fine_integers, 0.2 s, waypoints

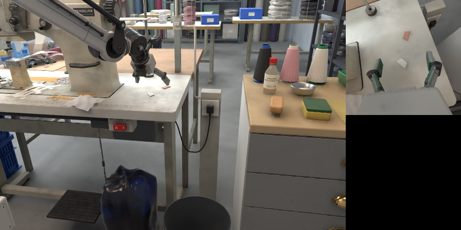R 776 -408 818, 64 -8 -76, -12 -99 0, 115. Base. Camera -325 -711 1173, 90 18 -41, 19 -98 -2
77635,-40833,81832,29071,-1773,10621,11465,0,0,0

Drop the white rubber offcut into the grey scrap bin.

77635,-40833,81732,29174,-1396,10659,7461,0,-4,0
